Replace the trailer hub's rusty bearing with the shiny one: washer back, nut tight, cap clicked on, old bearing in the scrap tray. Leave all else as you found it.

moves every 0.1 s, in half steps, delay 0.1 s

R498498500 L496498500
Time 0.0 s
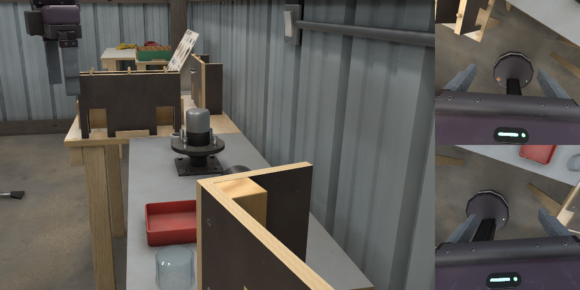C518 R435535426500600500553500415110e404452358 L406527524500600500553500415110e330449534

B503498496
B510492486
B520484472
L508502496 B530477459
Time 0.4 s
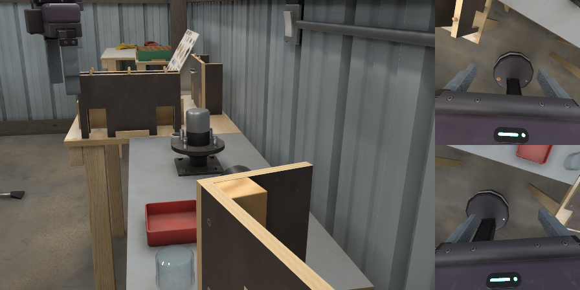C518 R439535421501600500549499413110e406452354 L413527520501600500549499413110e340449533

B537471450
B541466443
B543464440
R490496496 B542465440
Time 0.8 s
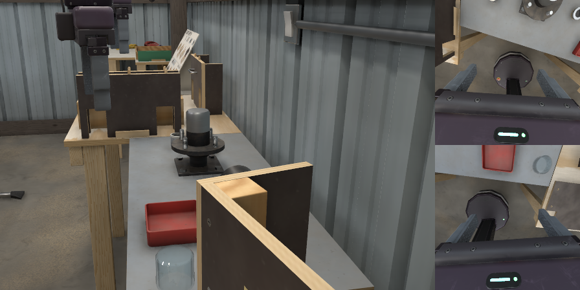C518 R460536396500600500534500406110e414452336 L452527498499600500534500406110e380449523

B539468444
B534472451
B527478462
B518486474
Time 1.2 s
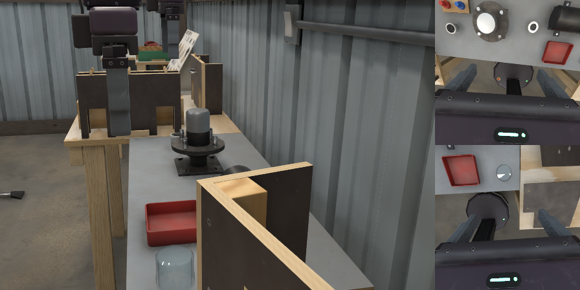C518 R472536371500600501519501402110e418452319 L479527472499600500519501402110e412449510

B509494487
hold
hold
hold
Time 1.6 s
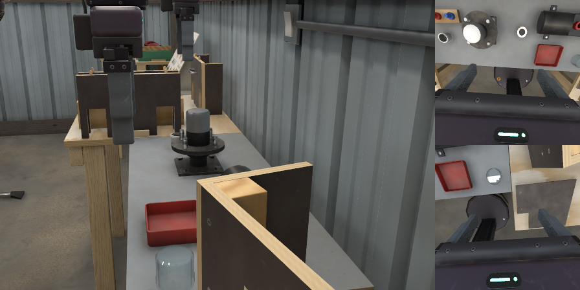C518 R472535369500600500517500401110e418452317 L482527470500600500517500401110e416449508

hold
hold
hold
hold
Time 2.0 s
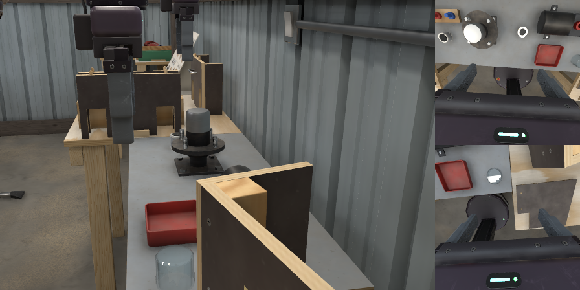C518 R473536368500600500517500401110e418452317 L483527469500600500517500401110e417449507

hold
hold
R500486488500496500500 L501508514500538500467
R505476472500490500500e480486503 L505520528500578500500
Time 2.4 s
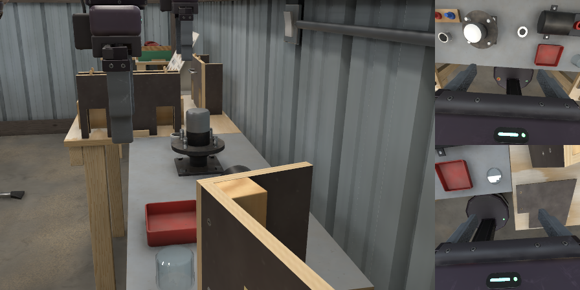C518 R473534367500600500518500402110e417452317 L483528471500600500505500400110e417449508

R504468462500486500500e468478509 L506528540500590500500
R504464458500486500500e470480507 L504532550500590500500
R502466462500488500500e482488505 L506536556500590500500e503514520
R503474472498490500500 L508538558500592498500e509526530
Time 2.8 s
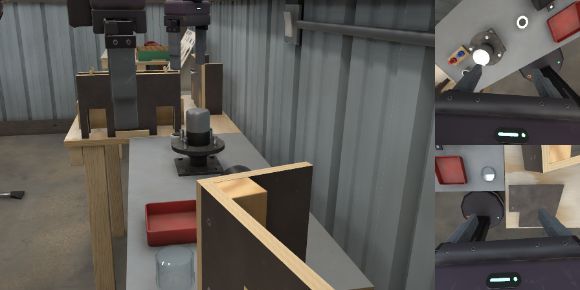C518 R474527358500600501528501404110e411449317 L485535480500600500440500420077e415450510

R501486486498494500500 L508540558500592500500e511534532
L508536556500590500500e511534530
R498498500 L508532548500590500500e509526522
R496498500 L504526540500592500500e509522518
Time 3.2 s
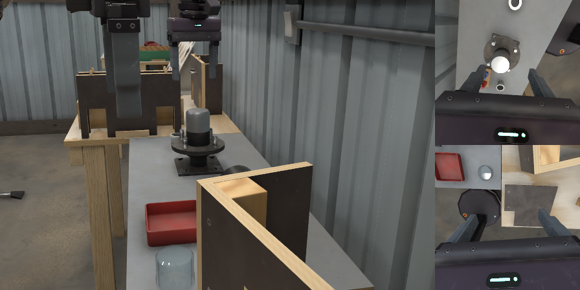C518 R475526356500600500531500405110e410448317 L487543492500600500403499477077e417456517

L503520532500592498500e509518514
L501514524500584498500e506516510
L498508512500552500500
L498502504500518500500
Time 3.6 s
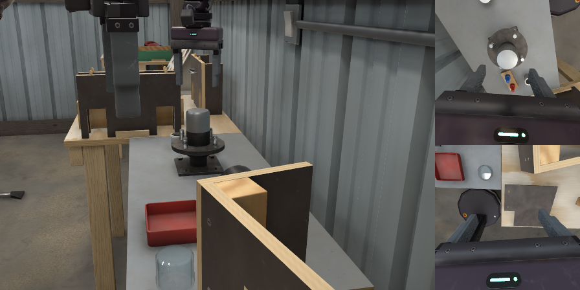C518 R475526356500600500531500405110e410448317 L488547498500600500406500533077e417459520

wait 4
L496498500
R496498500
L496498500
L496498500
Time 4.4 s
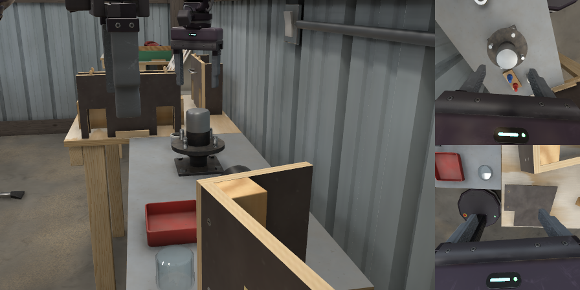C518 R475526356500600500531500405110e409448317 L488547497500600500406500534077e417459520

hold
hold
L498518500500516500496
L498540500500532500500e516522505
L498560500500536500500e523542515
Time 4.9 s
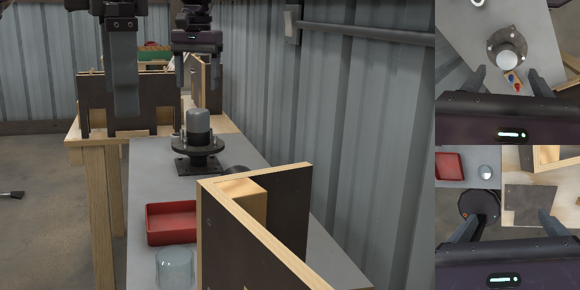C518 R475525356500600500531500405110e409448317 L488551497500600500411500545077e418461521

L498570502500536500500e525550517
L498566502500536500500e521546513
L498556500500536498500e518542511
L498546498500536498500e514532507
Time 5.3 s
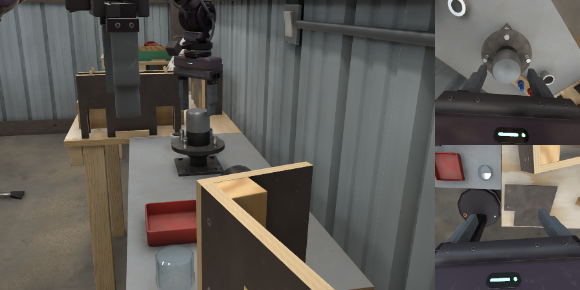C518 R475526356500600500531500405110e409448317 L488565497500600500427500568073e422471525

R496498500 L496536500500534500500e512526504
L498522502500520500500e508522504
L498512500e506518504
hold
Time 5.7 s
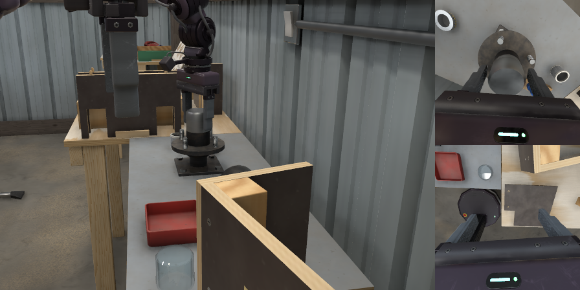C518 R475525356500600500531500405110e409448317 L488571497500600500439500579073e424475526

hold
hold
L498498500500500500471
hold
hold
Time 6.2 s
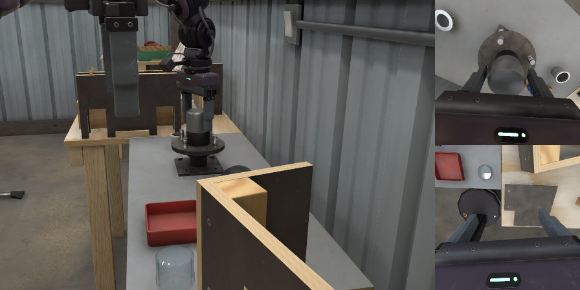C518 R475525356500600500531500405110e409448317 L488571497500600500439500579069e424475526

hold
L496500502
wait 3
L496494502
L496490502
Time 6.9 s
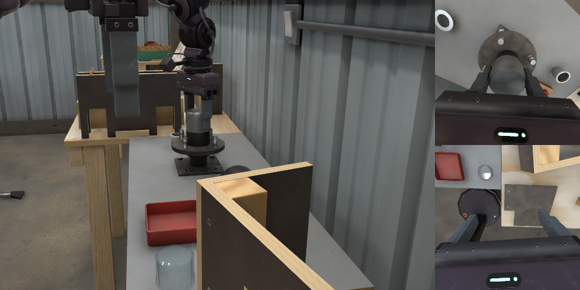C518 R475526356500600500530500405110e409448317 L488571497500600500439500579056e424475526

L496484502
L496478502
L498474500
L498486500
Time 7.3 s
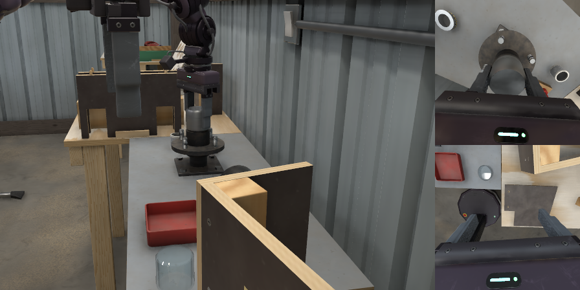C518 R475525356500600500531500405110e409448317 L488569498500600500438500579056e423474526

L500488500
L500488500
L498492500
hold
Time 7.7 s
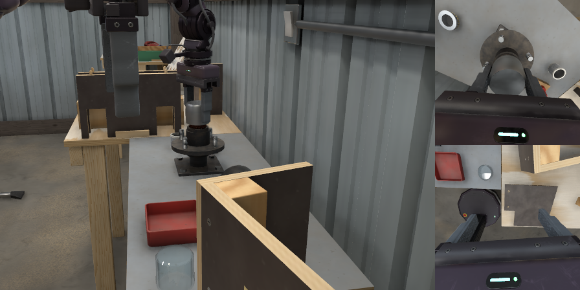C518 R475526356500600500531500405110e410448317 L488566498500600500438500579056e423473526

hold
hold
L498488500500534500500
L498474498500568500500
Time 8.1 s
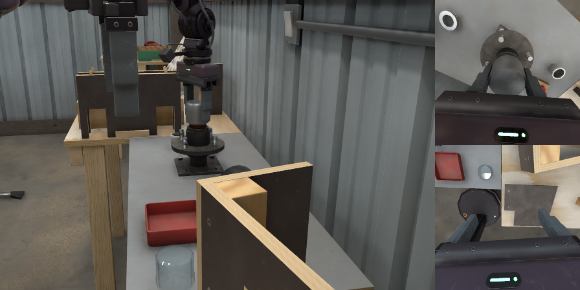C518 R475525356500600500531500405110e409448317 L488566498499600500441500581056e422472526

L496458494500578498500
L489452482500578500500
L476476455500578500500e497470478
L465508427500578500500e507484478
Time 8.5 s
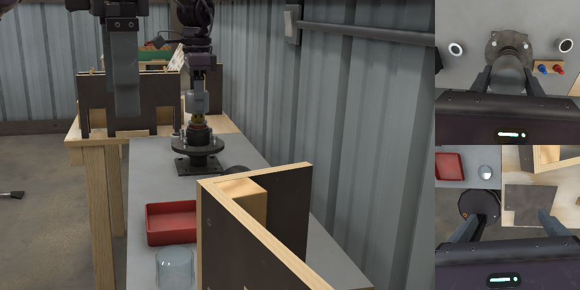C518 R475525356500600500531500405110e409448317 L487558494500600500497500600056e420465523

L461534420500580500500e519512487
L463554423498580500500
L467570433498578500500e535530483
L472576443500578500500e539540480
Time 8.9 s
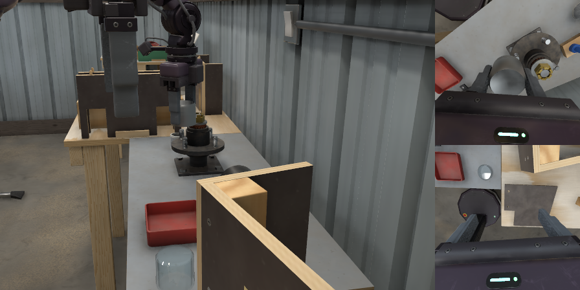C518 R475525356500600500531500405110e409448317 L479567477500600500555500583056e425469520

L478580455500578500500
L483580467498578500500e533540481
L489570480498578500500e528544489
L494560492500578500500e522550497
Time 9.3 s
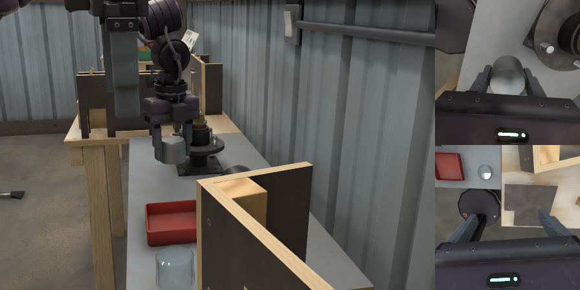C518 R475525356500600500531500405110e409448317 L475585468499600500593500537056e433478516

L496548498500578498500e516536495
L496536500498574498500
L498518502500546500500
L498508502500516500517
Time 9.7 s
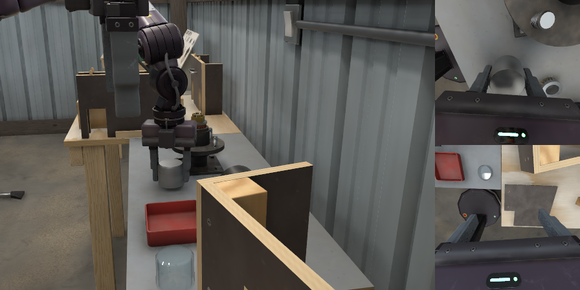C518 R475526356500600500531500405110e409448317 L474595467500600500598500483056e435483514

hold
L496500502
hold
hold
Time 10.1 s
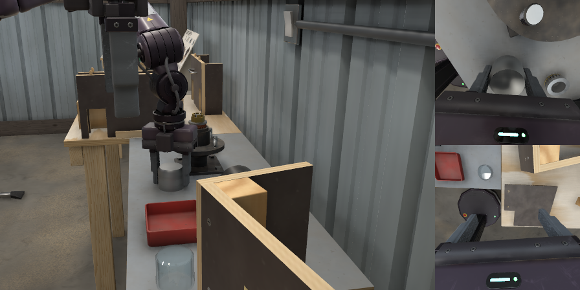C518 R475526356500600500531500405110e409448317 L474596467500600500598500480057e435483515

hold
hold
hold
L498478500500494500500
L498456502500490500468
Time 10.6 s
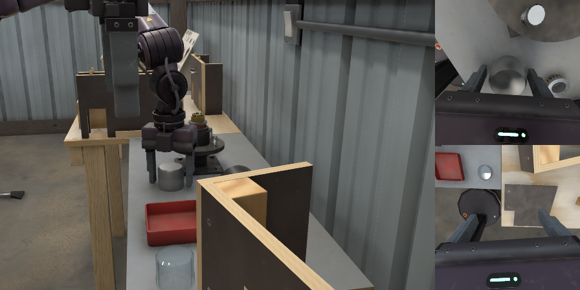C518 R475526356500600500531500405110e409448317 L474595467500600500598500480073e435482515

L500436504500488500500
L502424512500488500500
L513422535500488500500
L524426559500490500500
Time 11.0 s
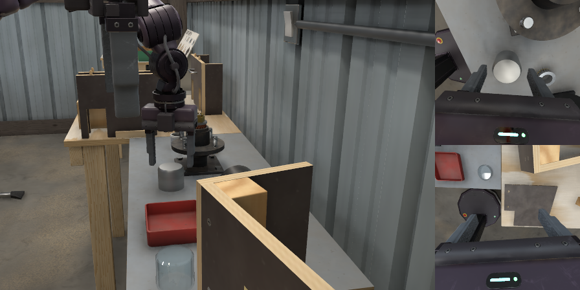C518 R475526356500600500531500405110e409448317 L475581469500600500599500489069e429475519

L529432571500490500500
L531438575500488500500
L529446571500488500500
L527454565500488500500
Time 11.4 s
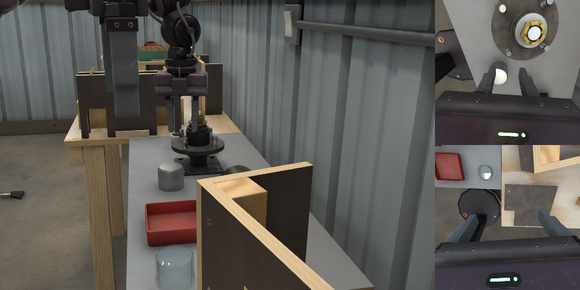C518 R475525356500600500531500405110e409448317 L482566485500600500600500498041e422469524

L522466557502488500500
L518480547502490500500e500492494
L511496532500494500500
L505508518
